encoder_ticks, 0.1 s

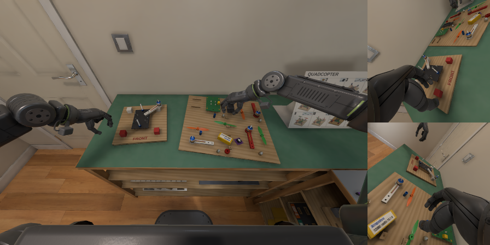R joints 94 59 -101 95 116 -50 -42, 537 -212 158, 3 3 -100, 38 92 4, 30, tips 12 18 104, 20 61 105, 6 61 105, -8 34 55, -18 33 50. L joints 116 92 -117 125 86 -52 4, 429 320 172, 0 -1 -100, -86 50 0, 32, tips 13 -17 104, 20 -62 105, 6 -62 105, -9 -34 55, -18 -33 50. Torso joints 758. Base. Head 0 50. Camera 130 0 564, 64 0 -77, 0 -100 0
3123,2719,904,3134,3366,1476,1570,30,12,18,104,20,61,105,6,61,105,-8,34,55,-18,33,50,3365,3093,716,3473,3031,1454,2098,32,13,-17,104,20,-62,105,6,-62,105,-9,-34,55,-18,-33,50,758,0,0,2048,2049,2616

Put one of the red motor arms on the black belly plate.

3096,2801,941,3097,3448,1359,1384,30,12,18,104,20,61,105,6,61,105,-8,34,55,-18,33,50,3365,3092,716,3473,3030,1453,2098,32,13,-17,104,20,-61,105,5,-62,105,-9,-34,55,-18,-33,50,758,0,0,2048,2049,2616
